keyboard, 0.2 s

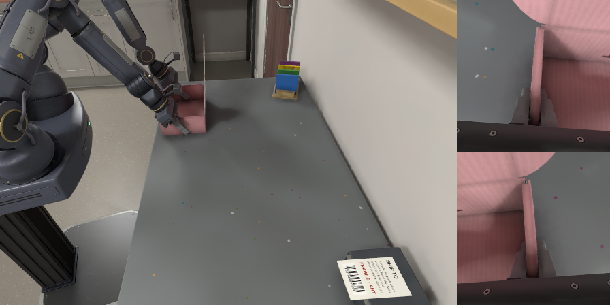R -174 609 819, 53 85 5, 7 1 -100, 9. L -198 602 1048, 58 81 5, 8 0 -100, 9. Base. Camera 629, -2 66 75, 100 3 0

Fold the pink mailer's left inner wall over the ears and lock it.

R> x3 L> f6 x1
